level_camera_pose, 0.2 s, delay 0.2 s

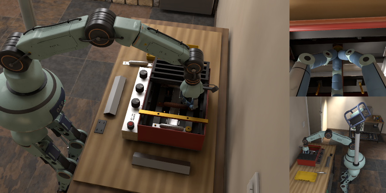R 197 1025 792, 8 100 -2, -69 4 -73, 3, tips 0 -10 146, 7 5 146, -8 3 145. Base. Camera 1954, 0 77 63, 100 0 0
R549756448508600498431504427003t500500500i500500500m500500500 B500500500

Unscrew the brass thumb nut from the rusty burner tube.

R550759448508600499513498401000t500502499i498498499m503501499
